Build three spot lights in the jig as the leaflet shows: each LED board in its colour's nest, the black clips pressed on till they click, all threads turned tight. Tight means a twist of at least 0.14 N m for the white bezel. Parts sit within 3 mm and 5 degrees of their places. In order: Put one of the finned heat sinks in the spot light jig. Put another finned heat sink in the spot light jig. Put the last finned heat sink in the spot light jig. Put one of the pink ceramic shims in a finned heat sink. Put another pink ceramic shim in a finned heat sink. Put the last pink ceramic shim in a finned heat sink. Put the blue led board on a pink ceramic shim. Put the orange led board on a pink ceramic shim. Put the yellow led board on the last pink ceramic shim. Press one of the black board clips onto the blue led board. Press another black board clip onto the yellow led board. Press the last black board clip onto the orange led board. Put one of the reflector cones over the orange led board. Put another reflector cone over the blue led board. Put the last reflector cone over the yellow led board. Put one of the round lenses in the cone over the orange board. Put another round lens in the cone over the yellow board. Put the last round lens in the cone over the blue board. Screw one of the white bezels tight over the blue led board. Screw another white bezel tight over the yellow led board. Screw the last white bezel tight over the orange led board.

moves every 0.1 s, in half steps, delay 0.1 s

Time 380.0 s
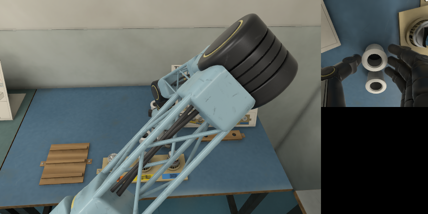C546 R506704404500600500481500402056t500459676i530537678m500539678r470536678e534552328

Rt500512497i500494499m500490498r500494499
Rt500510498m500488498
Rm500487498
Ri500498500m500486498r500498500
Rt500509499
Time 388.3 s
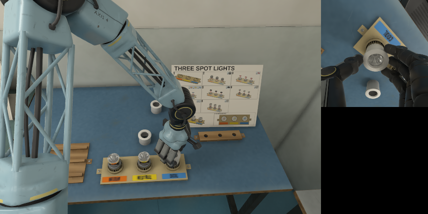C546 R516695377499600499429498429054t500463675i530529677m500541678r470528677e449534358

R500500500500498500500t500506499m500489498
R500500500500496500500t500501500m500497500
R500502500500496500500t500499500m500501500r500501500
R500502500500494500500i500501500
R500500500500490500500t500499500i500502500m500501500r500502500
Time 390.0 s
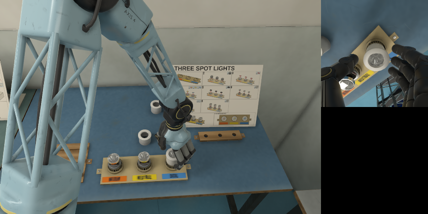C546 R515695376502600498580498440074t500451676i530546678m500549678r470547678e469524344

R501500494502382500500
R501500494500382500500
R501498496500382500500
R503498497500382502500
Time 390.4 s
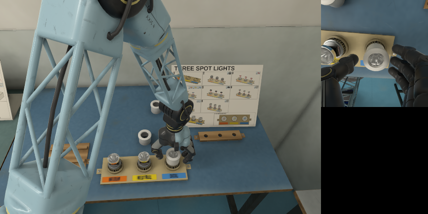C546 R515695375502600500598498521073t500451676i530547678m500547678r470547678e480522337

R505500495500382502500
R505500497500382502500
R504500499500382500500
R504500499500382500500
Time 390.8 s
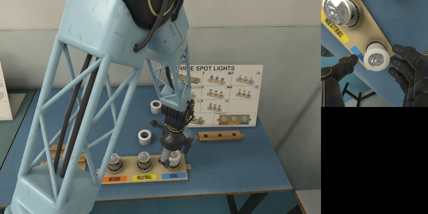C546 R515695375500600501548499588073t500451676i530547678m500547678r470547678e491521330

R504500499500382500500
R506500501500384502500e563512462
R505500503500384502500
R505500503500384500500
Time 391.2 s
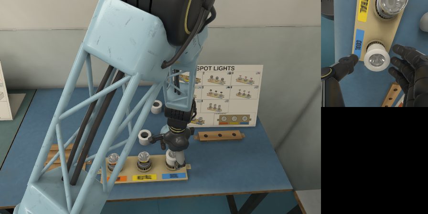C546 R516695375499600501465499594073t500451676i530547678m500547678r470547678e502522324

R503500505500384500500
R501500504500386500500
R501502504500388502500
R499502504500390502500
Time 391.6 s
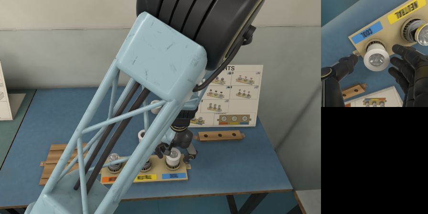C546 R517695376499600500407499537073t500451676i530547678m500547678r470547678e513525317

R499500504500392500500e555526468
R497500503500392500500
R497500503500394500500
R497500503500398500500
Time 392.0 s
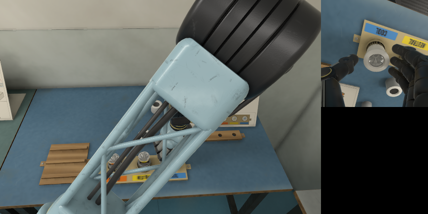C546 R517695376499600499409498459073t500451676i530547678m500547678r470547678e524531311

R498500501500416500500
R498500501500436500500
R498500501500464502500
R498500500500486502500
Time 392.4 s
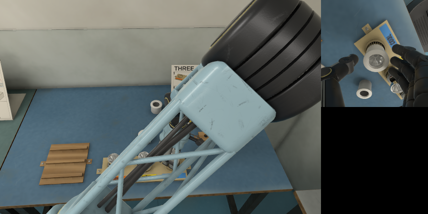C546 R516695377500600498449498414073t500451676i530547678m500547678r470547678e531535307

R500500500
hold
Rt500501500i500499500m500499500r500499500
R500500500500502500500t500505500i500495500m500495500r500495500
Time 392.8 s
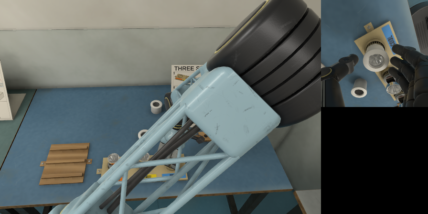C546 R516695377499600498455498411073t500451676i530547678m500547678r470547678e532536307

Rt500508500i500492500m500492500r500492500
R500500500500504500500t500511500i500489500m500489500r500489500
R500500500500506500500t500503500i500499500m500499500r500499500
R500500500500510500500t500501500i500501500m500500499r500501500
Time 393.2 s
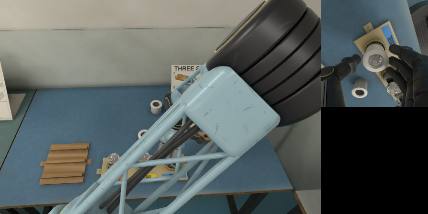C546 R516695377499600498453497412058t500459676i530538678m500540678r470538678e532536307

R500500500502518499500t500503499i500501500m500499500r500501500
R500500500502540499500t500508498i500497499m500495499r500497499
R500498498500566500500t500508498
R502500499500588502500t500510498i500493499m500492499r500493499
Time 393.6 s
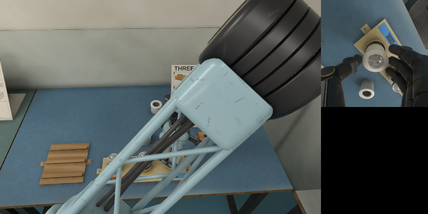C546 R516695377499600499436499423055t500462675i530538678m500541678r470539678e529534308

R502500499500598500500i500494500m500491499r500494500e465478518
R503498497500604500500t500509499i500494500m500490499r500494500
R501498496500608500500i500496500m500488499r500496500
R501500496500610500500t500509499i500497500r500497500
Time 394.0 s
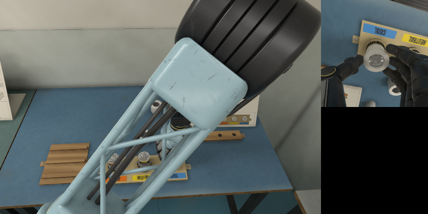C546 R517695376498600500401498484054t500465675i530532677m500542678r470532677e522530312

R499500496500612500500i500497499m500486498r500497499
R499500496502612500500t500510498
R499500498502614500500i500498500m500485498r500498500
R497500497500614500500
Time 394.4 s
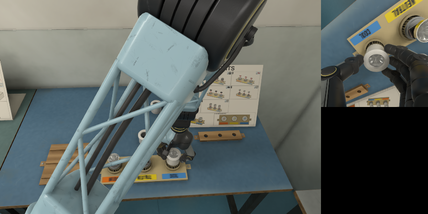C546 R517695375498600502420498560053t500465675i530529677m500542679r470529677e512525318

R497500497500616500500
R497500497500618500500
R496500499500620500500t500509498m500487498
R496500499500620500500t500508498m500488498
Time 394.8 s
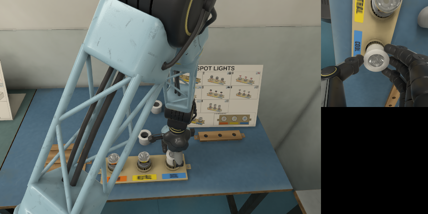C546 R516695375500600503492497600053t500465675i530529677m500541679r470529677e500522324

R496500501500620500500i500501500m500487498r500499500
R496500501500618500500t500507499r500500499
R496500501500618500500m500486498r500500499
R496500501500618500500r500501500
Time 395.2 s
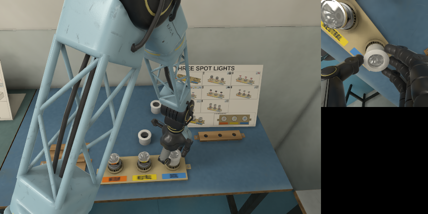C546 R515695375501600502571498571053t500465675i530529677m500541679r470529677e489521332

R497500503500620500500t500509498i500499500r500500501
R497502503500620500500m500487498
R497502503500620500500r500499500
R499500504500618500500t500508498m500488498e450512535
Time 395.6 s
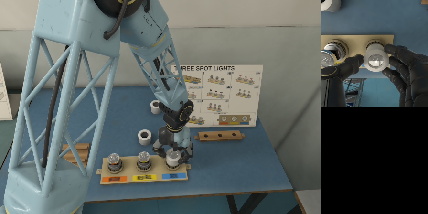C546 R515695376502600500600498492053t500464676i530529677m500541679r470530678e478522339

R499500504500616500500
R501502504500614500500t500507499i500501500m500489498
R501502504500614500500m500488498
R501502502498610500500
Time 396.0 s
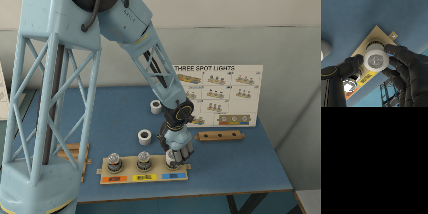C546 R515695376501600499560498420053t500464676i530529677m500541679r470529677e467525346

R502500500498596500500r500501500
R502500500500578500500
R502500500500562500500
R502502500500552500500
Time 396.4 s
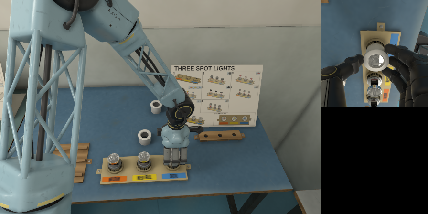C546 R516695377500600498499498400053t500464676i530530677m500541679r470530677e458529352

R500502500500546500500
R500500500500540500500
R500500498500524500500
hold
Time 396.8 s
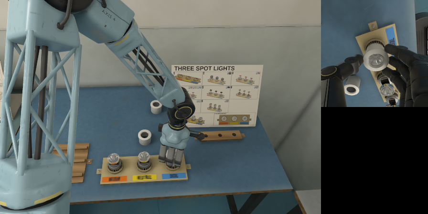C546 R516695377499600498469498405054t500464676i530530677m500541679r470530677e454531355

hold
Rt500506499m500491499
R500500500500502500500t500502500m500497500
Rt500499500m500501500
Ri500501500r500501500
Rt500499500i500502500m500501500r500502500
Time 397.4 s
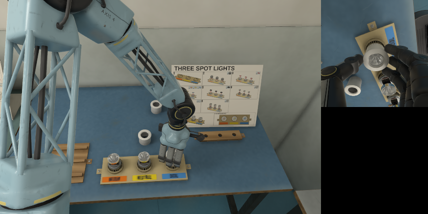C546 R516695377499600499468498405055t500463676i530530677m500542679r470530677e454531355

Rt500499500i500502500m500501500
Rt500497500i500504500m500503500r500504500
Rt500492499i500509500m500506499r500509500
Rt500489499i500513500m500508499r500513500
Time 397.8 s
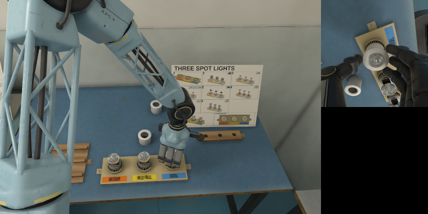C546 R516695377499600499468498405060t500461676i530533677m500544679r470533677e454531355

Rt500491500i500512501r500512501
hold
Rm500501500
Rm500499500
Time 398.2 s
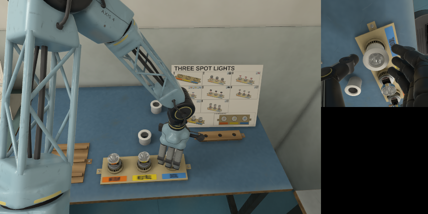C546 R516695377499600498467498405076t500451676i530546678m500550678r470546678e454531355

Ri500501500m500497500
hold
R500492500m500497500
R500484500
R500476500
R497472503500496500500
R484466515500482500500
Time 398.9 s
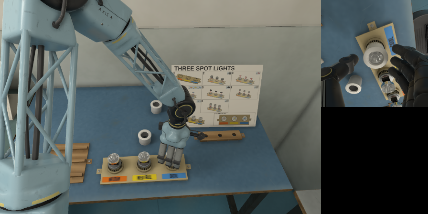C546 R516692377499600499467498405073t500451676i530547678m500548678r470546678e453530353

R470462530500464500500
R449472549500436500500
R433486564500410500500
R424496572500398500500
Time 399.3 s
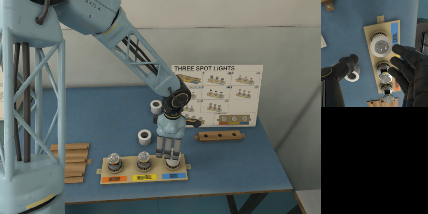C546 R510686382500600499493499400073t500451676i530547678m500548678r470546678e448525348

R424498574501396502500
R424506574501396502500
R427514570502400500500e511506507
R438532559502420500500
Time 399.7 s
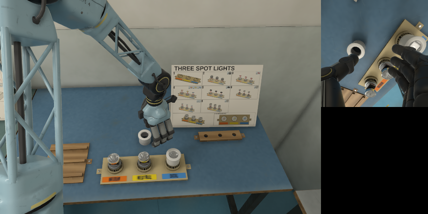C546 R495686397500600499562499422073t500451676i530547678m500548678r470546678e446524347

R454546542502444500500
R478552521501470502500
R492544506
R500528498
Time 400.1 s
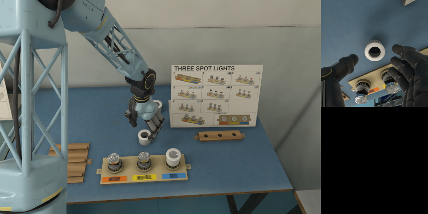C546 R485694407501600499590499457073t500451676i530547678m500548678r470546678e448529353

R500516498
R500508500
hold
hold
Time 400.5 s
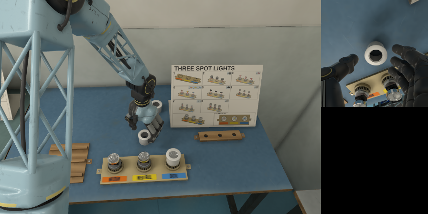C546 R484698407500600499590500457073t500451676i530547678m500548678r470546678e450531355

hold
R500504498
R502510499
R502520499
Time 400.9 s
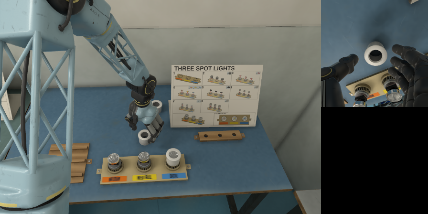C546 R485699407500600500590500457073t500451676i530547678m500548678r470546678e450532355

R500526500
R500524500
R498516500
R500506500
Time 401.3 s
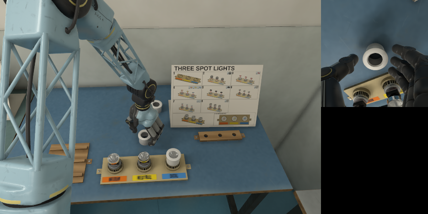C546 R485704407500600499590500456073t500451676i530547678m500548678r470546678e451534358

R500502500
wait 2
Rt500502500i500498500m500498500r500498500
Rt500505500i500495500m500495500r500495500
Rt500509500i500491500m500491500r500491500
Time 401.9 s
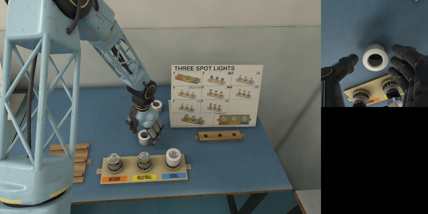C546 R485704407500600500590500456072t500451676i530546678m500547678r470546678e452535359

Rt500511500i500489500m500489500r500489500
Rt500510500i500495500m500490500r500495500
Rt500505500i500495500m500495500r500495500
Rt500502499i500499499m500498499r500499499
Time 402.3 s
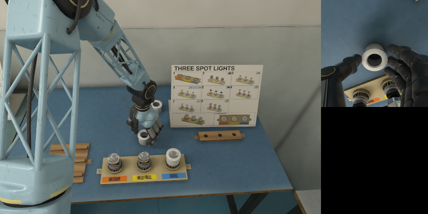C546 R485704407500600500590500456055t500460676i530537678m500539679r470536678e452535359

Rt500506498i500497499m500496499r500497499
Rt500511497i500496499m500493498r500495499
Rt500511497i500496499
Rt500511498i500495499m500490498r500495499
Rm500488498
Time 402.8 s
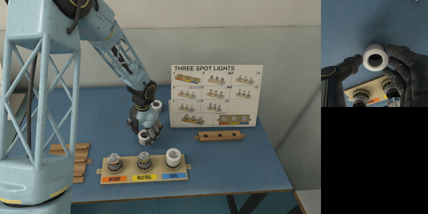C546 R485704407500600500590500456054t500463675i530533677m500540678r470532677e452535359

Ri500497500m500487498
Rm500486498r500498500
Rt500509498i500498500
R500498500
R500488500
R500476500500498500500
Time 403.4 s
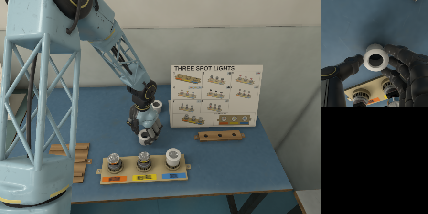C546 R485704407500600500590500456053t500464675i530529677m500541678r470528677e452535359

R500460498500490500500
R501452496500476500500
R503458495500450500500
R505472495500428500500
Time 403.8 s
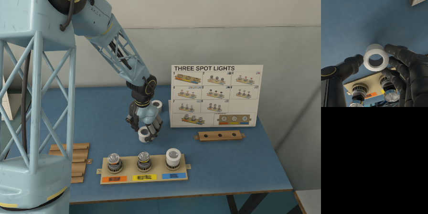C546 R485697406500600500593500464053t500464675i530529677m500541678r470528677e451530354

R507480496500416500500
R508480494500414500500
R507480489500416500500
R507482487500418500500
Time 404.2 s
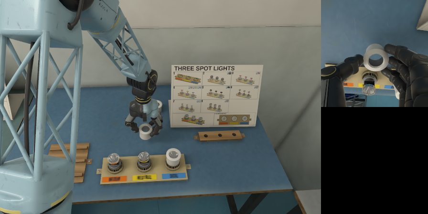C546 R486692405500600500598500519053t500464675i530529677m500541678r470528677e458525348

R508484485500416500500
R506484483500416502500
R505486481498416501500
R502490482498416500500
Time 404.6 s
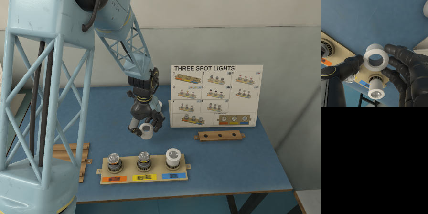C546 R487688402500600500570500572053t500464675i530529677m500541678r470528677e466522342

R500490482500416500500
R499490479500416500500
R501490478500416500500
R499492479500416500500
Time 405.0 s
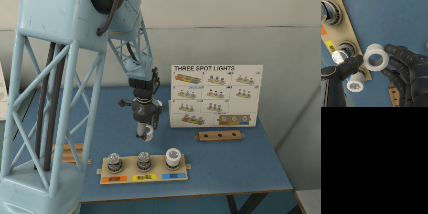C546 R488686398500600500516500599053t500464675i530529677m500541678r470528677e474520337

R499492479500416502500
R500494477500416502500
R501494478500416500500
R499494479500416500500
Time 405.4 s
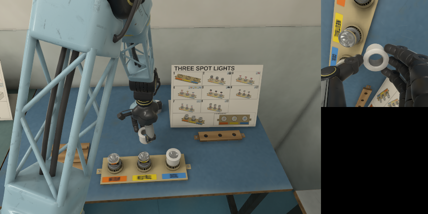C546 R488685394499600500456500590053t500464675i530529677m500541678r470528677e481518331

R497494479500416500500
R499494479500416500500
R500494477500416500500e538498470
R498494477500416500500e538500470
